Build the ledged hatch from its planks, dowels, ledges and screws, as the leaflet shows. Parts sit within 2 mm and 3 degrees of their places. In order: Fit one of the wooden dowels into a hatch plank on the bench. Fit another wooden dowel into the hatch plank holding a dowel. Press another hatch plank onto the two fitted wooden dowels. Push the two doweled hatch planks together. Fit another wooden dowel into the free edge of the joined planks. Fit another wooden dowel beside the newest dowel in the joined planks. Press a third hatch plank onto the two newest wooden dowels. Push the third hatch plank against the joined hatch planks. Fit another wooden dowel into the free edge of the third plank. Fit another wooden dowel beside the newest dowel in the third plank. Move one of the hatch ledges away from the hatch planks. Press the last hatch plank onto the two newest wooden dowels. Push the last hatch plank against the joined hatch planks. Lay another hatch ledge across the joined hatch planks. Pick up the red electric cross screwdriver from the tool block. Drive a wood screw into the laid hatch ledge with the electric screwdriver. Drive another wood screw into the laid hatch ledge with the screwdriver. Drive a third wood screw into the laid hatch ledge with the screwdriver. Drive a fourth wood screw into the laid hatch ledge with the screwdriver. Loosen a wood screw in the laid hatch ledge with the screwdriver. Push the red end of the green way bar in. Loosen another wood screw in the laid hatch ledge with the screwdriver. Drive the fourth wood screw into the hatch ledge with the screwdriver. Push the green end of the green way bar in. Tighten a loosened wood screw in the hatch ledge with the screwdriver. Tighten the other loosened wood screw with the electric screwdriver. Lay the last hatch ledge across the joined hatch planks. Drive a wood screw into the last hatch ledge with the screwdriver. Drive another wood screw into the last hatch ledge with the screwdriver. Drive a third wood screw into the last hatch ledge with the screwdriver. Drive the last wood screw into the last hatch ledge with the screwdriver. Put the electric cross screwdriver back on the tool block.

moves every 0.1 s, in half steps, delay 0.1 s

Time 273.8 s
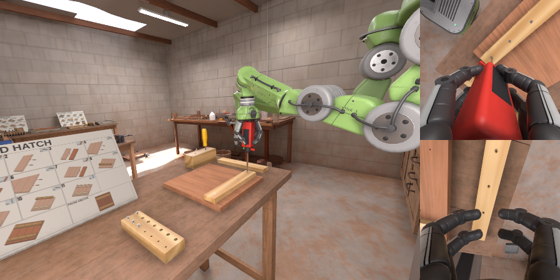C511 R539558493499600500546500589024t518480630i518520631m482520631r482480631e604505451 L537541445501600502400501494018t521516644i518482645m482483645r482518645e574502380

L503526495
hold
hold
L502528493
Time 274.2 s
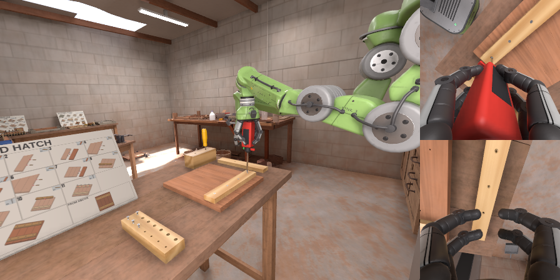C511 R539558493499600500546500589024t518480630i518520631m482520631r482480631e604505451 L537541445501600502400501494018t521516644i518482645m482483645r482518645e574502381

hold
hold
L503528495
hold
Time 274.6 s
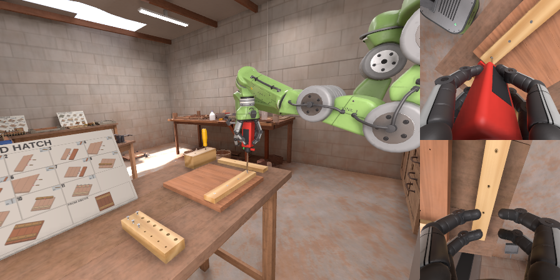C511 R539558493499600500546500589024t518480630i518520631m482520631r482480631e604505451 L537541445501600503400501494018t521516644i518482645m482483645r482518645e574502381

hold
hold
hold
hold
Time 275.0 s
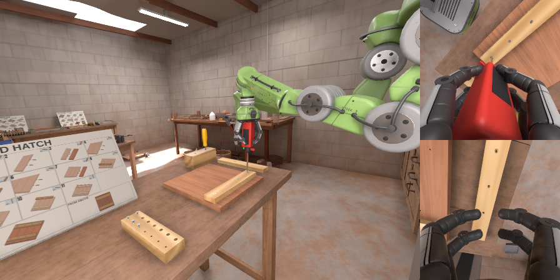C511 R539558493499600500546500589024t518480630i518520631m482520631r482480631e604505451 L537541445501600503400501494018t521516644i518482645m482483645r482518644e574502381

hold
hold
hold
hold
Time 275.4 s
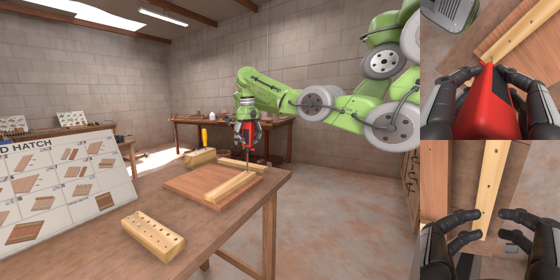C511 R539558493499600500546500589024t518480630i518520631m482520631r482480631e604505451 L537541445501600502400501494018t521516644i518482645m482483645r482518644e574502381

hold
hold
hold
L504528492
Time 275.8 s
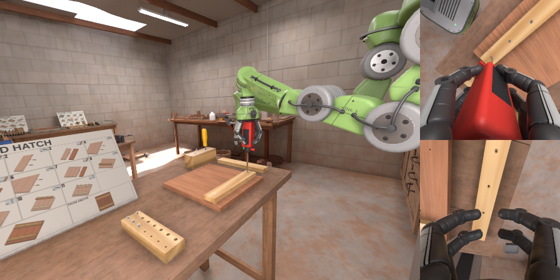C511 R539558493499600500546500589024t518480630i518520631m482520631r482480631e604505451 L537541445501600503400501494018t521515644i518482645m482483645r482518644e574502381

L504530492
L505534491e500512497
L505538491e500514497
L505540491e500518497
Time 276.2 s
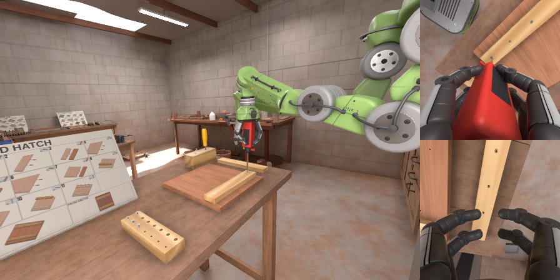C511 R539558493499600500546500589024t518480630i518520631m482520631r482480631e604505451 L537541444501600503400501494018t521515644i518482645m482483645r482518644e574502380

L505542491e499520498
Le499518498
hold
hold
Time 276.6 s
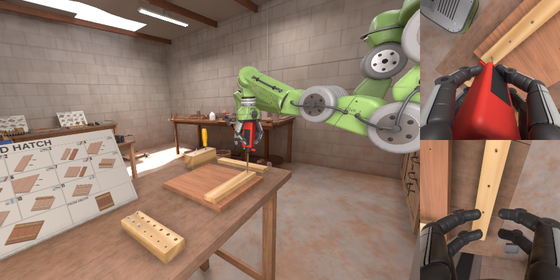C511 R540558493499600500546500589024t518480630i518520631m482520631r482480631e603505452 L537541444501600504400501494017t521515644i518482645m482483645r482517644e575502380

L503542495
hold
L502540493
hold
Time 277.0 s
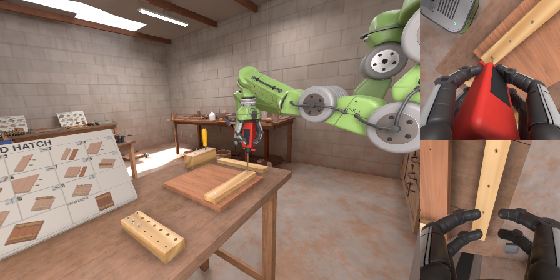C511 R540558493499600500546500589024t518480630i518520631m482520631r482480631e603505452 L537541444501600503400501494017t521515644i518482645m482483645r482517644e575502380

hold
hold
hold
hold
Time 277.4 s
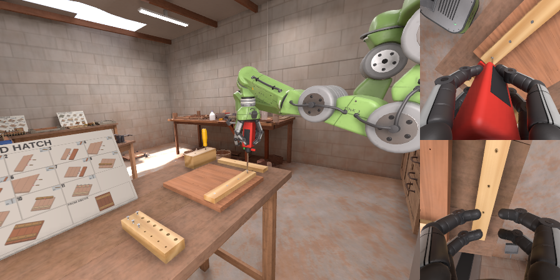C511 R539558493499600500546500589024t518480630i518520631m482520631r482480631e603505452 L537541444501600503400501494017t521515644i518482645m482483645r482517644e575502380

hold
hold
hold
hold
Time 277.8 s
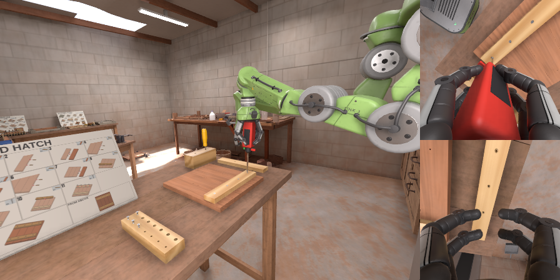C511 R539558493499600500546500589024t518480630i518520631m482520631r482480631e603505452 L537541444501600503400501494017t521515644i518482645m482483645r482517644e575502380

hold
hold
hold
hold
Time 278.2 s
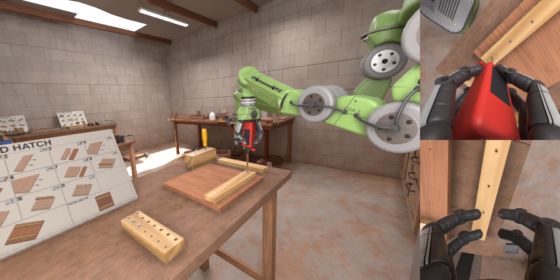C511 R539558493499600500546500589024t518480630i518520631m482520631r482480631e603505452 L537541444501600503400501494017t521515644i518482645m482483645r482517644e575502380

hold
hold
hold
hold
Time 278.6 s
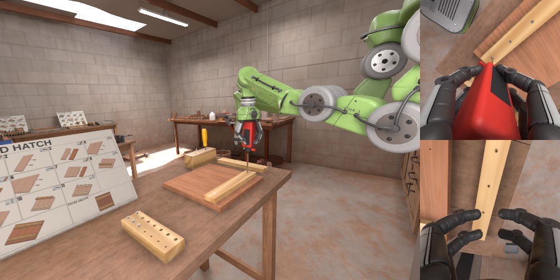C511 R539558493499600500546500589024t518480630i518520631m482520631r482480631e603505452 L537541444501600503400501494017t521515644i518482645m482483645r482517644e575502380

hold
hold
hold
hold
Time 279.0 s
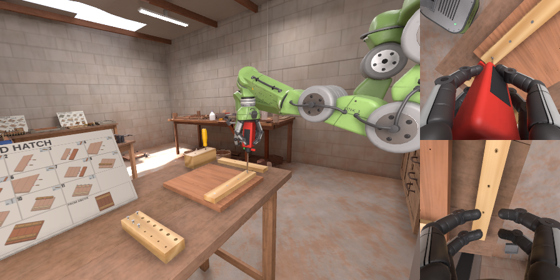C511 R539558493499600500546500589024t518480630i518520631m482520631r482480631e603505452 L537541444501600503400501494017t521515644i518482645m482483645r482517644e575502380

hold
hold
hold
hold
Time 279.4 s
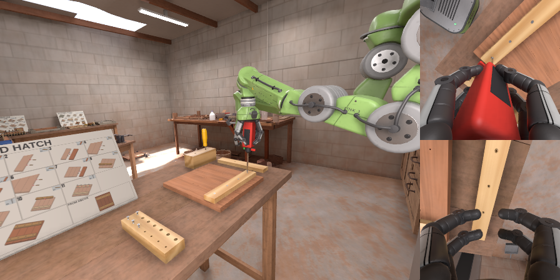C511 R539558493499600500546500589024t518480630i518520631m482520631r482480631e603505452 L537541444501600503400501494017t521515644i518482645m482483645r482517644e575502380

hold
hold
hold
hold
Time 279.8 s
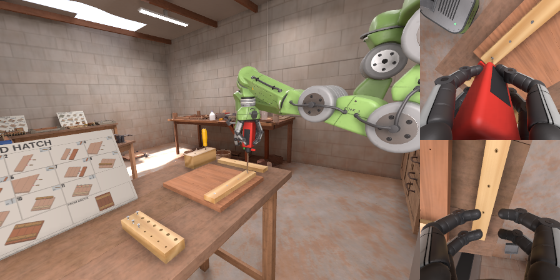C511 R539558493499600500546500589024t518480630i518520631m482520631r482480631e603505452 L537541444501600503400501494017t521515644i518482645m482483645r482517644e575502380

hold
L503530495
L502522496
L502514499
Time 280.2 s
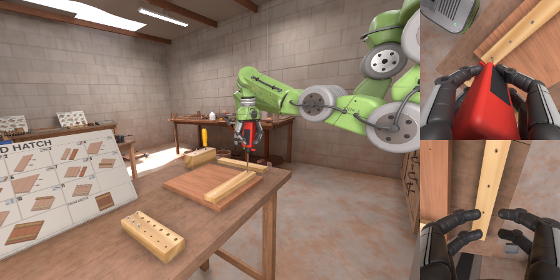C511 R539558493499600500546500589024t518480630i518520631m482520631r482480631e603505452 L537541444501600503400501494017t521515644i518482645m482484645r482517644e575502380

L502508499
L504504499
L504500499
hold
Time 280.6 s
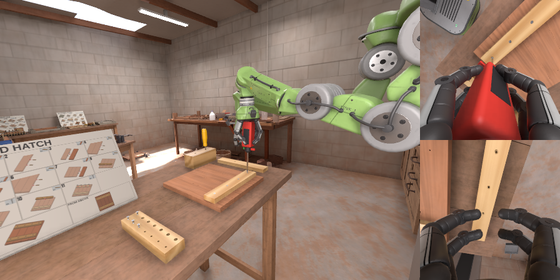C511 R539558494500600500546500589024t518480630i518520631m482520631r482480631e604505451 L537541445502600501400502494017t521515644i518482645m482484645r482517645e574500381

L505500496
hold
hold
hold
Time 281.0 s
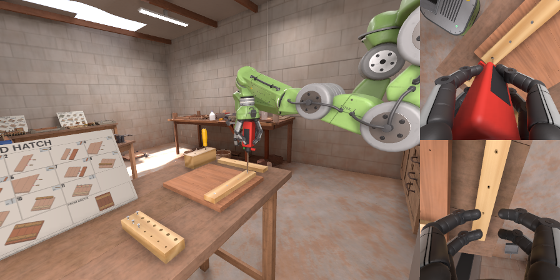C511 R539558494500600500546500589024t518480630i518520631m482520631r482480631e604505451 L537541445502600501400502494018t521515644i518482645m482484645r482517645e575500381

L500498497
L497496497
L497492497
L500488497
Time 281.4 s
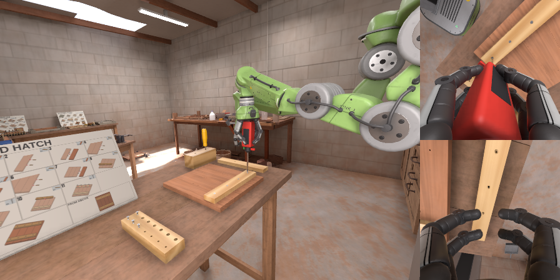C511 R539558494500600500546500589024t518480630i518520631m482520631r482480631e604505451 L537541445503600501400503494018t521515644i518482645m482484645r482517645e574500381

L500482497
L500478497
L500472500
L500466503
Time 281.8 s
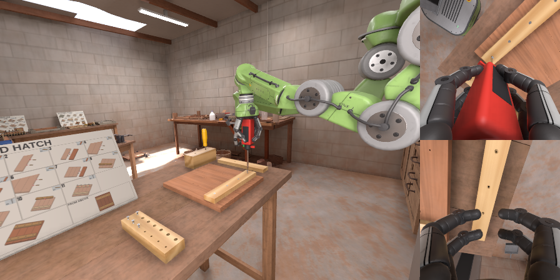C511 R539558494500600500546500589024t518480630i518520631m482520631r482480631e604505451 L537537445503600501400503494018t521516644i518482645m482484645r482517645e574497382

L501476502
hold
hold
hold
R492494491498508494500t500506500i500495500m500494500r500505500 L500496497500494500500
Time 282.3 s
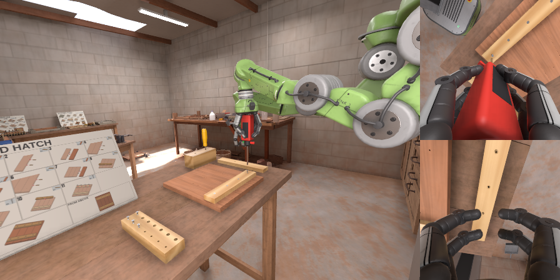C511 R539558494500600500546500589024t518480630i518520631m482520631r482480631e604505451 L537534446503600501400503494018t521516644i518482645m482484645r482517645e573495382

R480492485494518489500e460490515 L500496497500488500500e495498504
R469490482490526485500i500495500r500505500 L500496497502484499500
R465490480486532480500t500503500i500495500m500494499r500505500 L497496497502484499500
R460482474482542478500i500495500m500494500r500505500 L497492497500484500500
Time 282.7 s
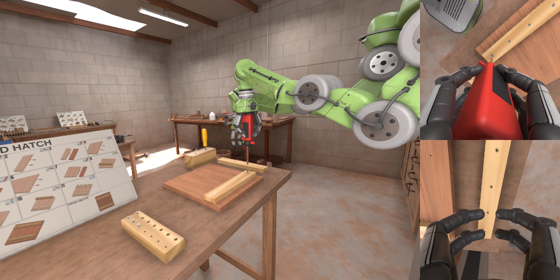C511 R535557491508600494558500581013t518486630i518515631m482515631r482485631e594500455 L536534446503600501401504486018t521516644i518482645m482484645r482517645e573495382

R458482468477548475500t500502500i500495500m500495500r500505500 L500494497500484500500
R462480464474552478500t500503500i500495500m500495500r500505500 L502494496500482500500
R468478462471554480500t500504500i500495500m500495500r500505500 L502496496500482500500
R480480460467554483500t500504500i500495500m500495500r500505500 L502496496500484500500
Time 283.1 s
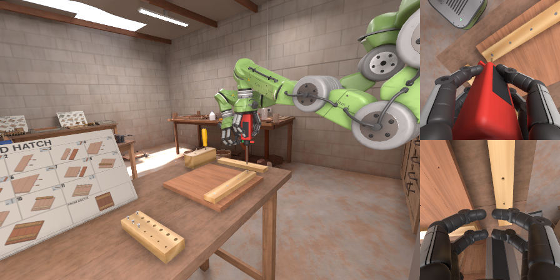C511 R527554484520594473582499557004t518489631i518509631m482508631r482491631e580489463 L536533446503600502404503474018t521516644i518482645m482484645r482517645e573495382

R491480458466554487500t500504500i500496500r500505500 L500496497500484500500
R508482457467550491500t500504500i500497500e518536522 L500494497500486500500
R521486456466548494500t500500499i500498499m500497498r500503498 L500494497500486500500
R534486453466548497500t500502498i500495497m500494497r500505497 L502494496500486500500
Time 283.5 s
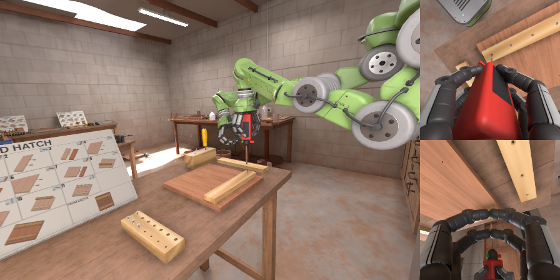C511 R525550475514583445597500524000t518493631i518506632m482506632r482494632e582493467 L535533446503600502407503464018t521516644i518482645m482484645r482517645e573495382

R542488450465548498500 L502496496500484500500
R541486453469542500500 L500494497503478500500
R533488462474532500500i500496498 L497494497503468500500
R522492474483520501500m500496497 L496494495500462500500
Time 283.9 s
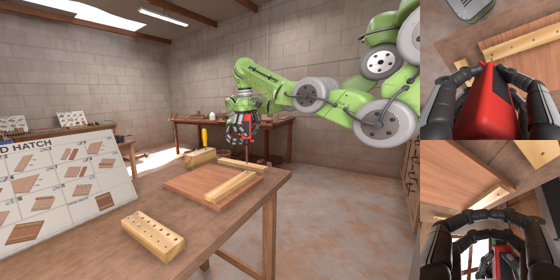C511 R530548467496570429600500495000t518492630i518505631m482506631r482494631e594502464 L536532446503600502412504453018t521516644i518482645m482484645r482517645e573496383

Rr500504497 L496492495500460500500
Rt500502499i500497498 L495492497500460500500
L497494497502460499500
L497492497502460499500
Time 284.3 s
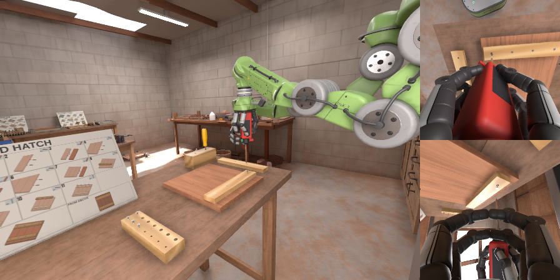C511 R533547464489565425599500486000t518492630i518505631m482506631r482494631e600507462 L534532446502600503431504428018t521516644i518482645m482484645r482517645e572498383

Rm500497498r500503498 L499492496500462500500
L499492496500462500500
Rt500501499 L497492497501460502500
L497492497501460502500
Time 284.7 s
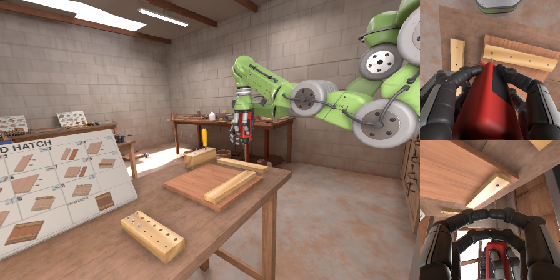C511 R533547464489565424599500486000t518492630i518505630m482506631r482493631e600507462 L534531446501600504453504412018t521516644i518482645m482484645r482517645e572498383

L497494497500460500500
Rm500497498r500503498 L497494497500460500500
Ri500498498 L497494497500460500500
L497492497502460499500
